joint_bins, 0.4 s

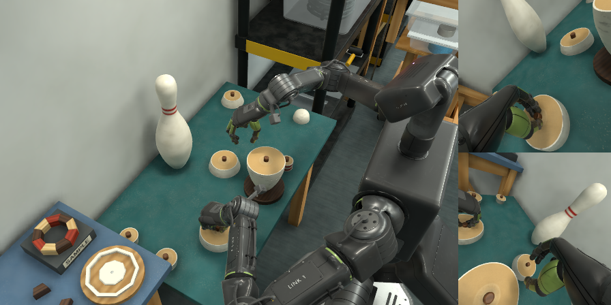R joints 74 31 -63 114 -124 90 -131, 476 -53 185, -1 0 -100, 92 39 -1, 34, tips 15 22 125, 24 72 125, 6 71 125, -10 40 66, -21 40 59. L joints 64 60 -81 126 40 -67 61, 440 190 47, 0 0 -100, -98 20 0, 8, tips 15 -34 124, 23 -58 125, 6 -56 125, -10 -40 59, -21 -40 54. Torso joints 281. Base. Camera 79 777 1128, 32 -59 -74, -88 -47 -1

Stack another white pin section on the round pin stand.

127 119 127 81 119 109 103 90 128 128 128 128 128 128 128 128 128 128 128 128 128 128 128 128 128 128 128 128 128 128 0 128 128 128 128 128 128 128 128 128 128 127 127 128 127 126 128 128 128 128
